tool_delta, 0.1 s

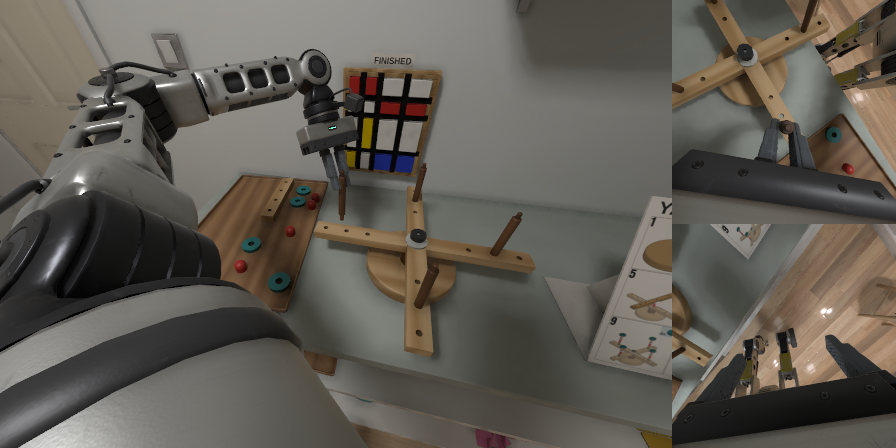R 361 207 -8, 0 100 0, 65 0 -76, 110. L 10 266 435, 27 88 -38, -82 0 -57, 15. Base. Head 49 41. Camera 475, 0 66 75, 100 0 0

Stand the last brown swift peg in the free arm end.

R500500500 L507500506500500500485 B500500500
